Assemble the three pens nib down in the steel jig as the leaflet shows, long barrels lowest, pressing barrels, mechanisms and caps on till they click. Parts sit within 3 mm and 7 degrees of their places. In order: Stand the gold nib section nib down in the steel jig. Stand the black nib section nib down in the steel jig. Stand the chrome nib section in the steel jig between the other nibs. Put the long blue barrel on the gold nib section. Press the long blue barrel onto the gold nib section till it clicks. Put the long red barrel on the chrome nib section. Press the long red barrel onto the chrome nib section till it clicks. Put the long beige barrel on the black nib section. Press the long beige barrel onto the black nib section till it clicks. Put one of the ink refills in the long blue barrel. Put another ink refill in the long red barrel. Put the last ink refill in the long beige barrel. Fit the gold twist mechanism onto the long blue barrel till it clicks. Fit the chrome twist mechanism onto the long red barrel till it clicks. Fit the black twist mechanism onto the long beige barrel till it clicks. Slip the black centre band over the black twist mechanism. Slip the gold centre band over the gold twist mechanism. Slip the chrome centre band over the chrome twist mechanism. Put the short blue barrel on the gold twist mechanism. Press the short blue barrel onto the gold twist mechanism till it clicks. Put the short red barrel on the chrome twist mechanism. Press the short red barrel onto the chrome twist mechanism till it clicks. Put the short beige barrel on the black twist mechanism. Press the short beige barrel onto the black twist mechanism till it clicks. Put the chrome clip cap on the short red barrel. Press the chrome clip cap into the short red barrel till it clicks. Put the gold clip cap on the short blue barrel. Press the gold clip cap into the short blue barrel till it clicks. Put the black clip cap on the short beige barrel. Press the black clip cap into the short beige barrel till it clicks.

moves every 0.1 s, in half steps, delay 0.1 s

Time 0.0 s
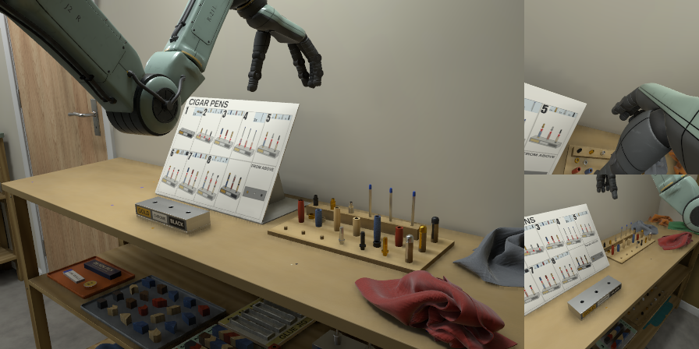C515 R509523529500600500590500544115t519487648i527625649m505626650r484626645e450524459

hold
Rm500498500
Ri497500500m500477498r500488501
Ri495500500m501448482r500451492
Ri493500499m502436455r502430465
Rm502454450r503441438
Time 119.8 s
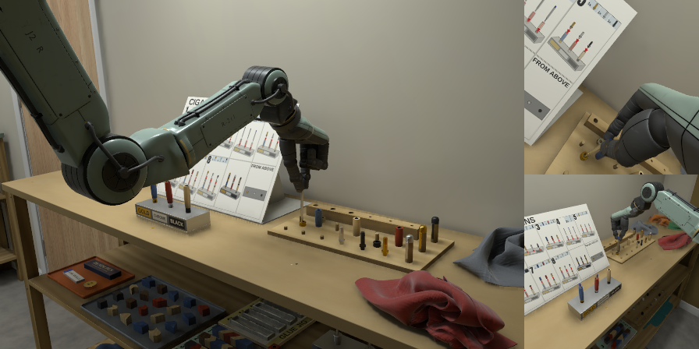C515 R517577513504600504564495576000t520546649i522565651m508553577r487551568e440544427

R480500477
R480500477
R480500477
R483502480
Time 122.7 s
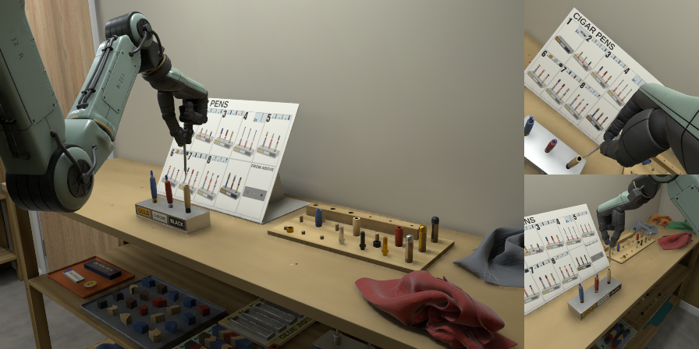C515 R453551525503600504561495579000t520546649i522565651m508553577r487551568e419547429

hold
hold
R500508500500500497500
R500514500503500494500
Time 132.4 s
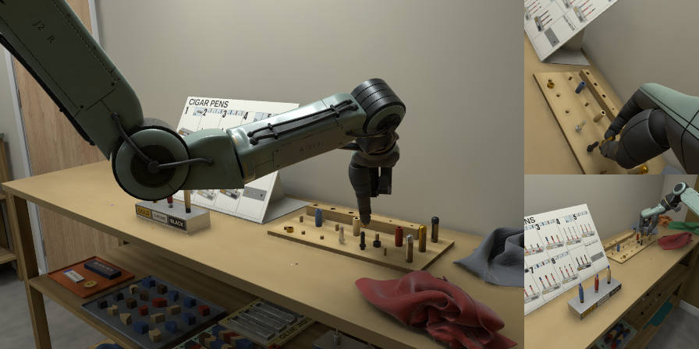C515 R541581479503600508522491597000t519545648i522567650m508553578r487550570e457540416

R408482555501502501500
R409484556
R409486556t502511497r500501499
R409484556499502501500
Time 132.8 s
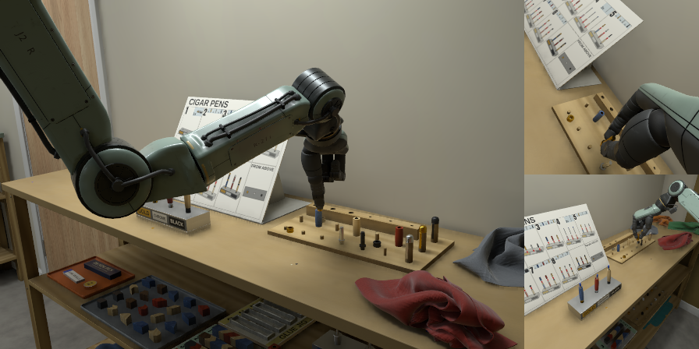C515 R518576493503600508524491597000t519545649i522567650m508554576r487551567e443545417

R407484556
R407484556501500501500
R408484555501500501500
R409482556501502501500
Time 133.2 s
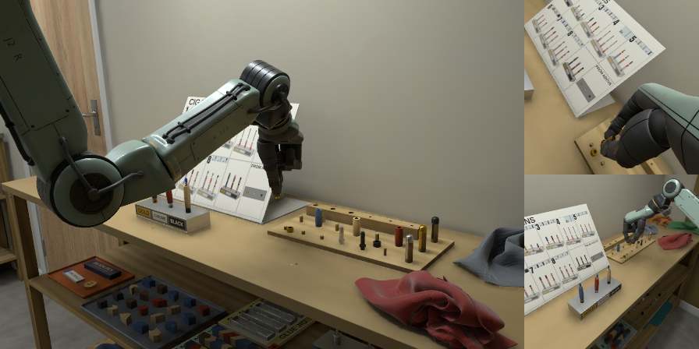C515 R499573504503600508525492597000t519545649i522567650m508554576r487551567e433548418

R409482556
R408484555501502501500
R408484555
R409484556
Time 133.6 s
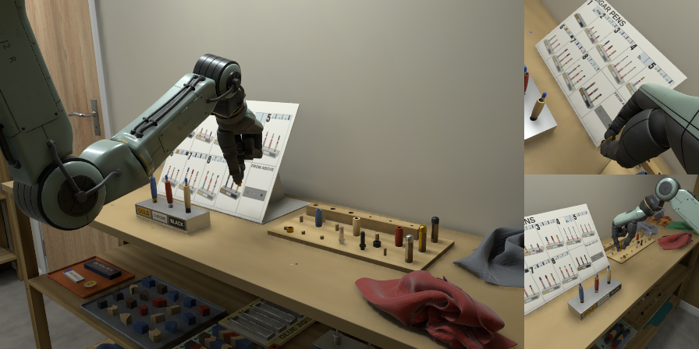C515 R479569516503600508527491596000t519545649i522567650m508554576r487551567e426549419

R409484556500502500500
R408482555
R408482555501500501500
R408482555501500501500
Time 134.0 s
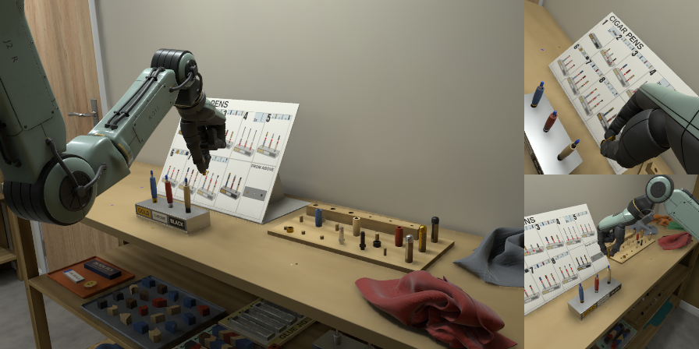C515 R459566529503600508528492596000t519545649i522567650m508554576r487551567e422548423

R408482555501502501500
R409484556
R414486555
R422488546
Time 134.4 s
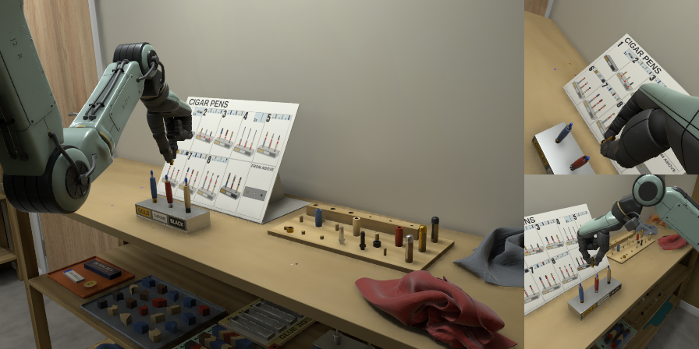C515 R438562541503600508529492595000t519545649i522567650m508554576r487551567e418546431

R443498534501502501500
R466510520
R486508508
hold
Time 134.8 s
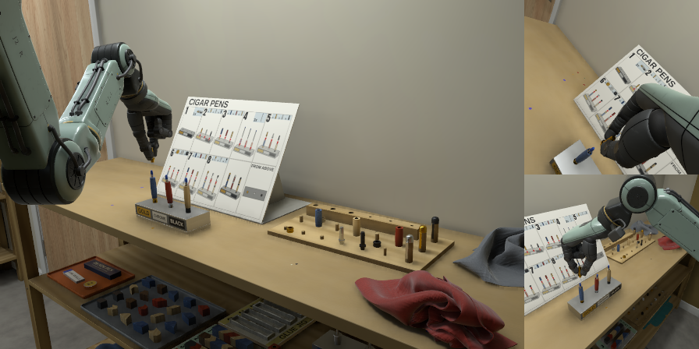C515 R430563546503600508530491595000t519545649i522567650m508554576r487551567e416545435

hold
hold
hold
R497508500496500501500
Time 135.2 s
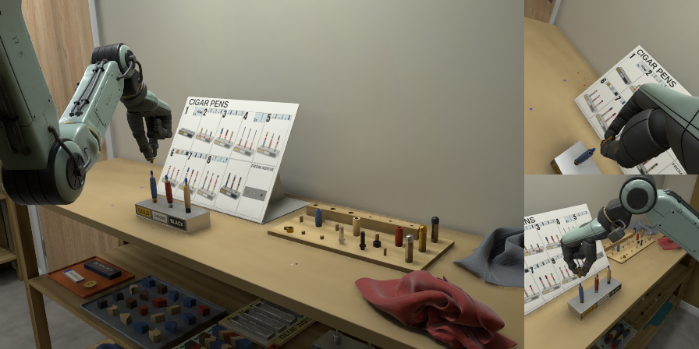C515 R430563546502600508530492595000t519545649i522567650m508554576r487551567e416546434

R494518503492500500500
R496518504
R499516501497500500500
R499514499
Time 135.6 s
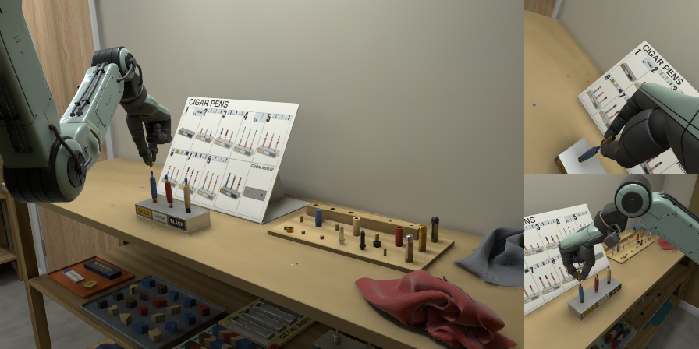C515 R429567547502600504530495595000t519545649i522567650m508554576r487551567e415545436

R499514499
R501518499
R501522499
R500520500
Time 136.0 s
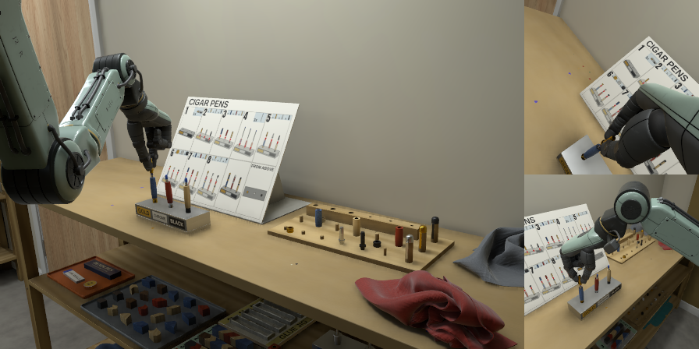C515 R429571547502600504530496595000t519545649i522567650m508554576r487551567e415546434

R500514500
R500512500
R500514500
R500514500
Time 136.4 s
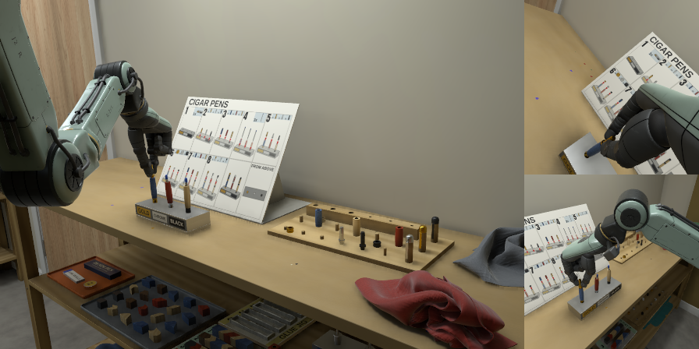C515 R429574547502600504530495595000t519545649i522567650m508554576r487551567e415546433

R500516497
R500520497
R500518500
Rt503511496i501491497
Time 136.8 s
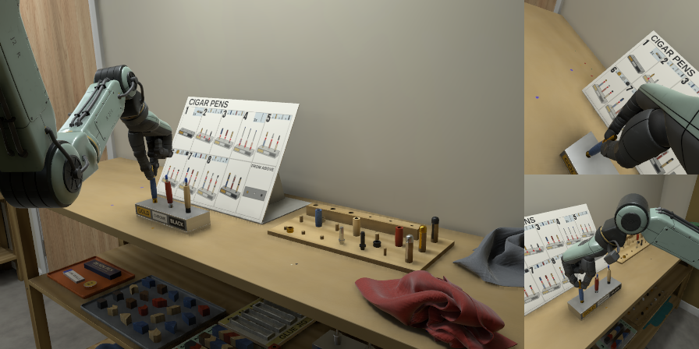C515 R429575547502600505530494595000t519545649i522567650m508554576r487551567e415546433

R500518497
hold
hold
R501508499t502508498i501493498
R501502499t501503499i501497499
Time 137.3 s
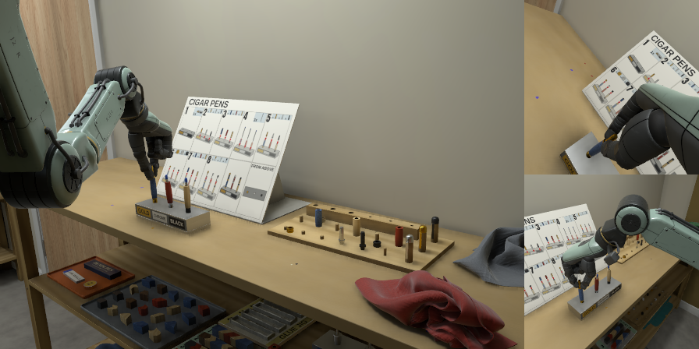C515 R429575547502600505530494595000t519546648i522567650m508554576r487551567e415546433

R500502500497500500500t500499500i500501500
R500502500
Rt500499500
R501498499i499501500
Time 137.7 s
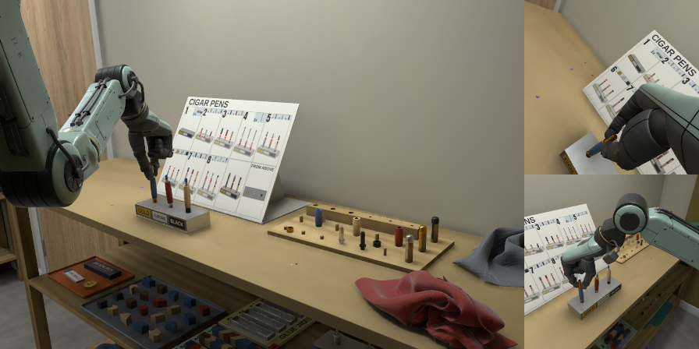C515 R429575547502600504530496595000t519544648i522569650m508554576r487551567e415546433

R500484500t500497500i499503500
R501466499t500494500i499506500m500499503r500499504
R511454497m500497505r500499506
R525454494500502500500m500499508r500499507
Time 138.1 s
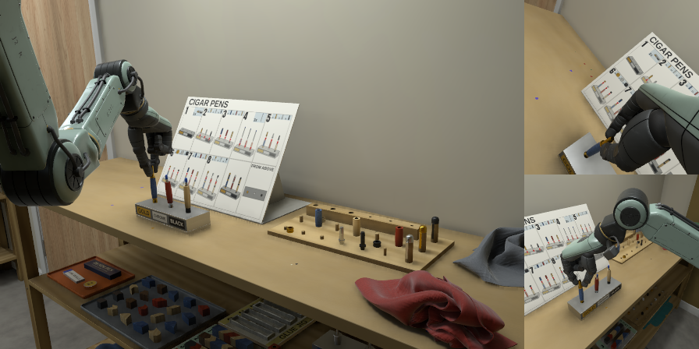C515 R429570546502600504530496595004t519540648i521573650m508553578r487551569e416545435

R558476485500504500500t501499500m500500505r500499507
R588500475500506500500m500500503r500499506
R600512468500508500500m499500503r500499504
R602514463501510499500r500499502
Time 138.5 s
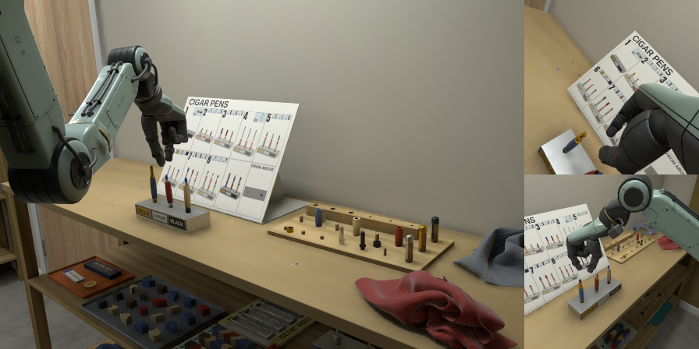C515 R444566542503600504533495594006t519538648i521575650m508552584r487549578e420546433

R601514459501510499500m500500503
R598514454500508500500m500500503r500500501
R596514452501508499500
R596514449501510499500m500501502
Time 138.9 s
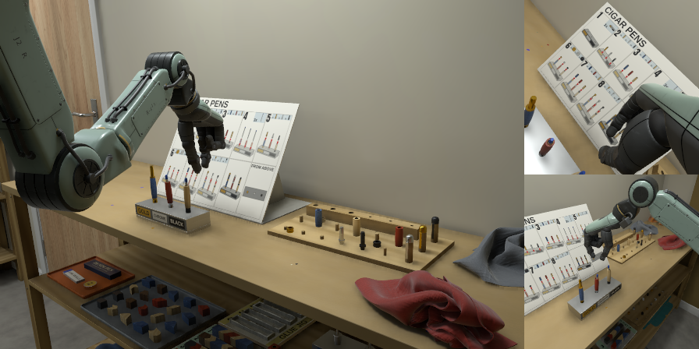C515 R466570533503600505539495592006t520538648i521575650m508551588r487549579e425547428

R595514445501510499500
R592514445501510499500
R589514442499510499500
R589514439499508499500
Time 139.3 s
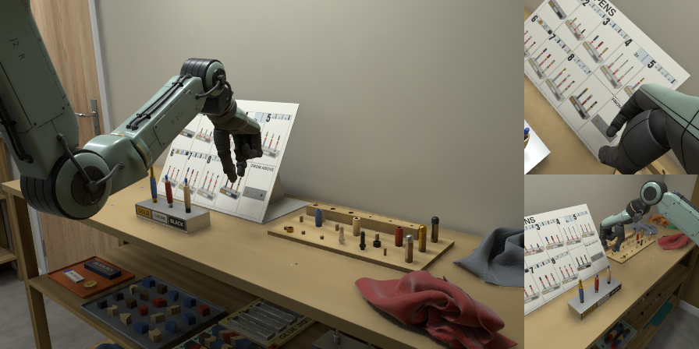C515 R490573519503600505547494588007t520538648i521575650m508552589r487549580e429547423

R589514439501508499500
R588514438501510499500
R588514435500510497500
R588512435500508497500
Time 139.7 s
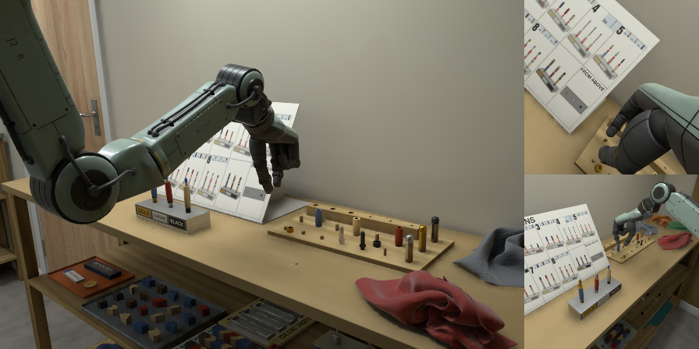C515 R507576507504600506552493585007t520538648i521575650m508552589r487549580e434547420

R586514437500508500500
R585514438500510500500
R584514439501510499500
R575514445500508497500
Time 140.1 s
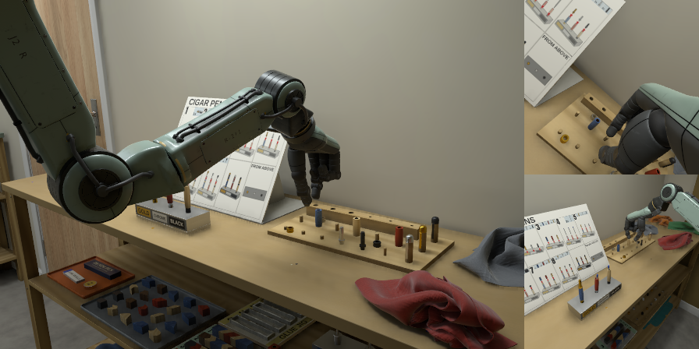C515 R529580491504600507558492581007t520538648i521575650m508552589r487549580e441546418

R552516462
R528520477499504499500
R511512492
hold
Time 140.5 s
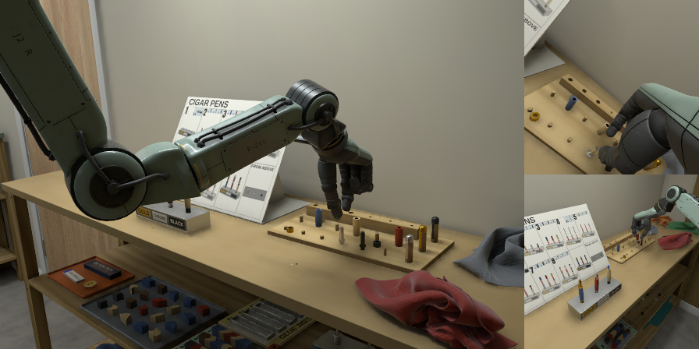C515 R537583485505600507560492579007t520538648i521575650m508552589r487549580e444545417

R500500500
hold
R499502501
R497510503
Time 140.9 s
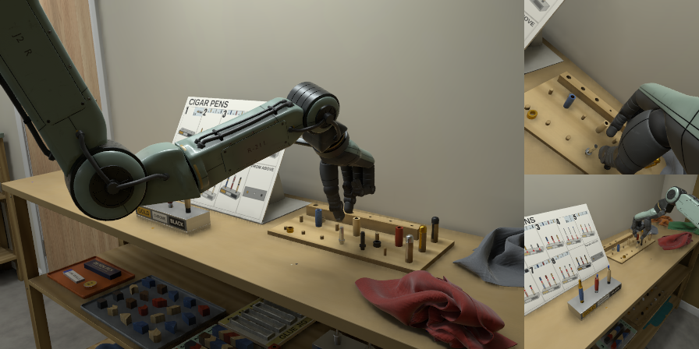C515 R537583485505600506560492579007t520538648i521575650m508552589r487549580e444545417

R494522503
R494528503
R496532501501500499500
R497532500
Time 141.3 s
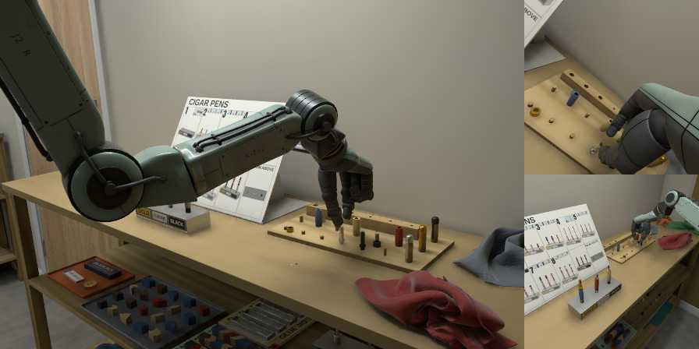C515 R536589486506600507560491579007t520538648i521575650m508552589r487549580e443545416

R500530500
R500526500
R500522500
R500512500
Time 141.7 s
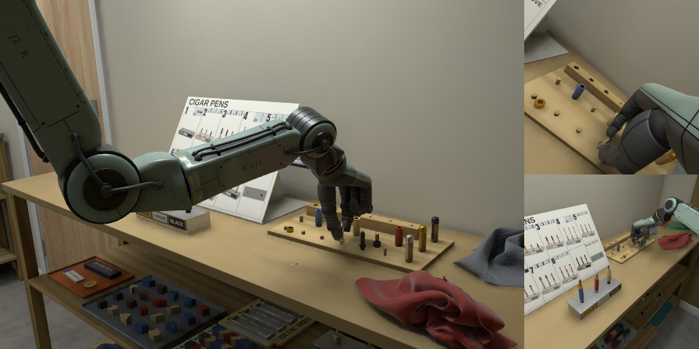C515 R536594486506600507560491579007t520538648i521575650m508552589r487549580e442546416

hold
hold
Rt500502500i500497500
Rt500503500i501496500
Rt500503500i501495500
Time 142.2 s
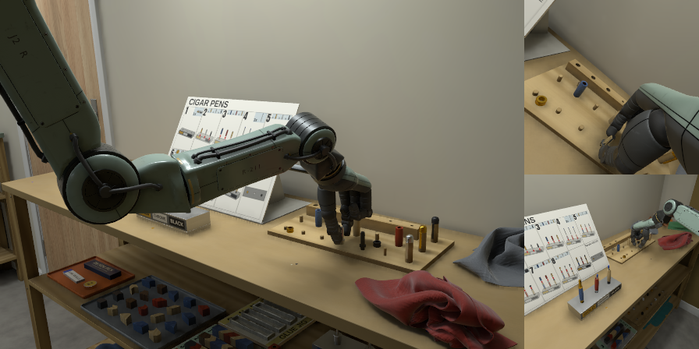C515 R536595486506600507560491579004t520539648i521573650m508552589r487549580e442546416

Rt500503500i501495500
Rt500503500i500496500
Ri500495500
Rt500503500i500499500
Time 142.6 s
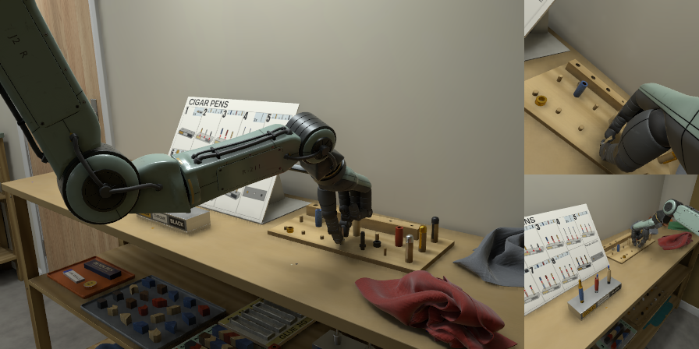C515 R536595486506600507560491579000t520543648i522568651m508552589r487549580e442546416

Rt500503501
Rt500499500i501498499
Rt500503499i501493498m500500499r500500499
Rt501507497i502489497m500500496r500500496
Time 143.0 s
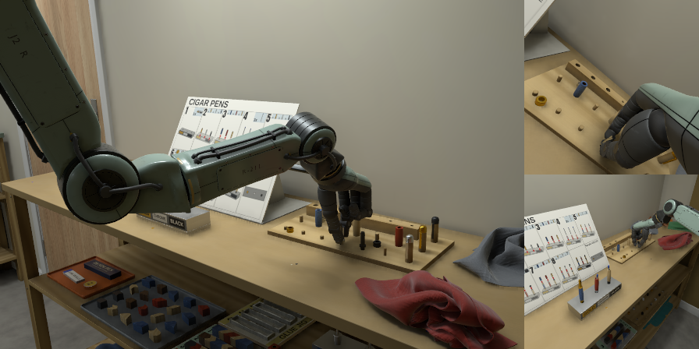C515 R536595486506600507560491579000t520543649i522568650m508552589r487549580e442546416

Rt501510497i502487496
R499492499m500500496r500500496
R499476499t501510497m500500496r500500497
R492464503m500500496r500500497
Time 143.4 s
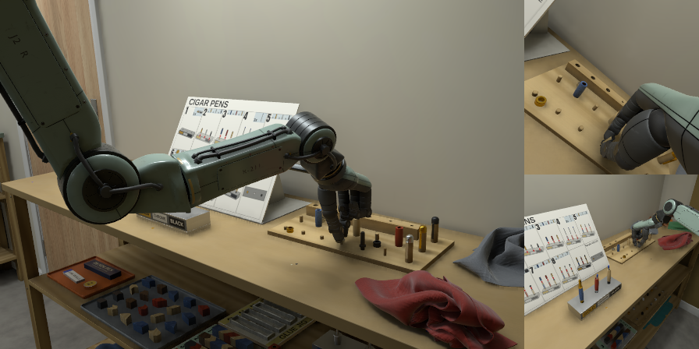C515 R536594486506600507560491579000t520544648i522566650m508552585r487549575e442546416

R477458511m500500496r500500497
R456460524m500500496r500501497
R431468538
R415474545t502510497m500500497r500501497
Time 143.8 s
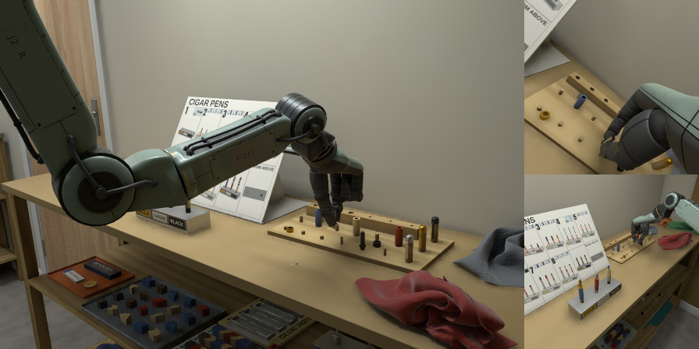C515 R529585490506600507561491579000t519544648i522566650m508553579r487549571e437547416

R411474546
R411474546m500501498r500501498
R411476546
R412476545m500501499r500502499
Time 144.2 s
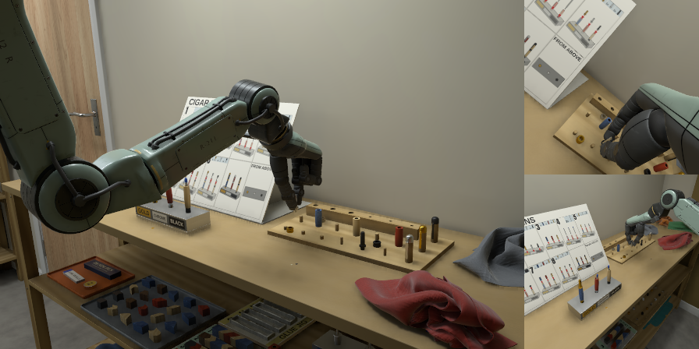C515 R509579500506600507561491579000t519544648i522565650m508553577r487551568e428549415

R412476545
R412474548
R411476546
R411476546
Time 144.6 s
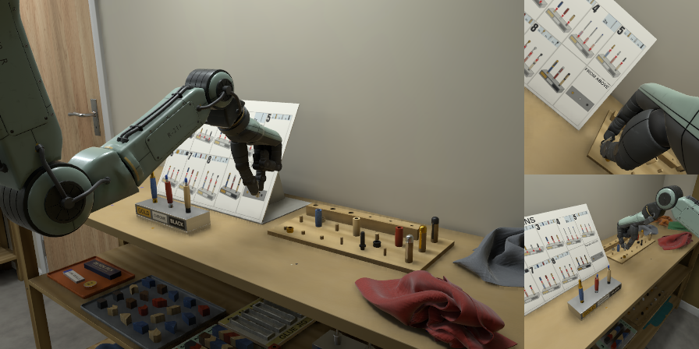C515 R486573512507600507561491579000t519544648i522565650m508554576r487552568e422550415

R411476546
R414474546
R414474546t503511497i501490497
R411474546
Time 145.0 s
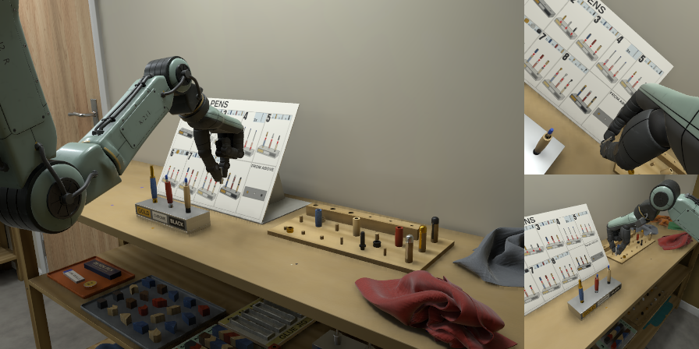C515 R469568521506600507561491579000t519544648i522565650m508554576r487552568e419549419

R411476546500500503500
R415476545
R419480541
R435488534
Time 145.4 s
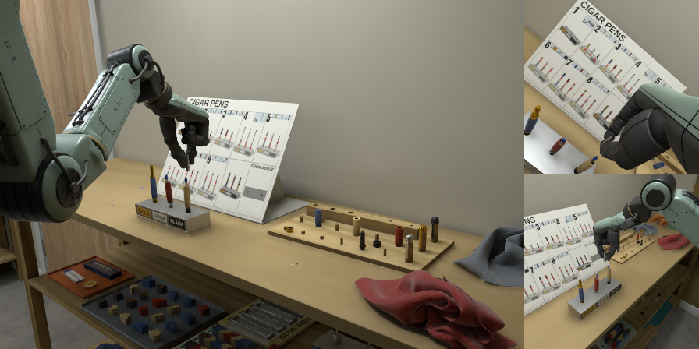C515 R448562532506600507561491579000t520544648i522566651m508554576r487552568e416548426

R459502521
R480506511501498501500
R493504504
hold
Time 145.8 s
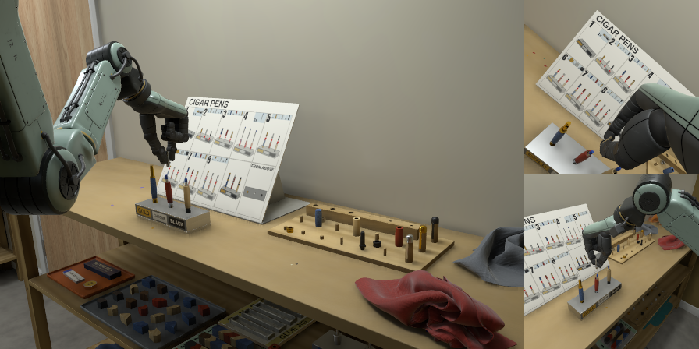C515 R441563535506600507560491579000t520544648i522566651m508554576r487552568e415547428

hold
hold
R497508497500500503500
R494518494
